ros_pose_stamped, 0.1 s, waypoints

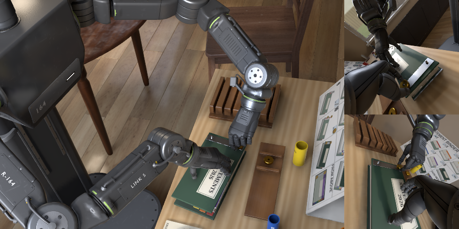R 493 64 51, 1 1 -100, 71 71 1, 65, tips 13 -1 104, 17 77 105, 3 77 104, -11 78 102, -23 79 90. L 532 176 56, 0 0 -100, 14 99 0, 9, tips 14 -25 105, 13 -55 105, 6 -38 53, -8 -36 47, -18 -35 43. Base. Camera 778 -466 915, -39 57 -72, 88 46 -12
right_pose: {position: {x: 0.4930, y: 0.0641, z: 0.0511}, orientation: {x: 0.382, y: 0.924, z: 0.004, w: 0.002}}
right_gripper: {position: 0.0652}
right_thumb: {thumb_x: 0.0125, thumb_y: -0.0006, thumb_z: 0.1040}
right_index: {index_x: 0.0172, index_y: 0.0774, index_z: 0.1051}
right_middle: {middle_x: 0.0028, middle_y: 0.0770, middle_z: 0.1043}
right_ring: {ring_x: -0.0109, ring_y: 0.0781, ring_z: 0.1025}
right_little: {little_x: -0.0234, little_y: 0.0791, little_z: 0.0899}
left_pose: {position: {x: 0.5325, y: 0.1755, z: 0.0563}, orientation: {x: 0.072, y: 0.997, z: -0.002, w: 0.002}}
left_gripper: {position: 0.0089}
left_thumb: {thumb_x: 0.0139, thumb_y: -0.0248, thumb_z: 0.1045}
left_index: {index_x: 0.0131, index_y: -0.0548, index_z: 0.1050}
left_middle: {middle_x: 0.0056, middle_y: -0.0378, middle_z: 0.0530}
left_ring: {ring_x: -0.0085, ring_y: -0.0360, ring_z: 0.0469}
left_little: {little_x: -0.0183, little_y: -0.0349, little_z: 0.0431}
base: {forward: 0.0000, left: 0.0000, turn_left: 0.000}

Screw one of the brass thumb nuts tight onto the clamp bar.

right_pose: {position: {x: 0.4924, y: 0.0621, z: 0.0365}, orientation: {x: 0.382, y: 0.924, z: 0.000, w: 0.001}}
right_gripper: {position: 0.0637}
right_thumb: {thumb_x: 0.0131, thumb_y: 0.0015, thumb_z: 0.1044}
right_index: {index_x: 0.0173, index_y: 0.0777, index_z: 0.1052}
right_middle: {middle_x: 0.0030, middle_y: 0.0772, middle_z: 0.1055}
right_ring: {ring_x: -0.0109, ring_y: 0.0782, ring_z: 0.1025}
right_little: {little_x: -0.0233, little_y: 0.0791, little_z: 0.0899}
left_pose: {position: {x: 0.5343, y: 0.1760, z: 0.0560}, orientation: {x: 0.180, y: 0.984, z: 0.002, w: 0.000}}
left_gripper: {position: 0.0000}
left_thumb: {thumb_x: 0.0131, thumb_y: -0.0588, thumb_z: 0.0875}
left_index: {index_x: 0.0186, index_y: -0.0226, index_z: 0.0879}
left_middle: {middle_x: 0.0056, middle_y: -0.0378, middle_z: 0.0529}
left_ring: {ring_x: -0.0089, ring_y: -0.0354, ring_z: 0.0472}
left_little: {little_x: -0.0177, little_y: -0.0342, little_z: 0.0430}
base: {forward: 0.0005, left: -0.0003, turn_left: 0.000}
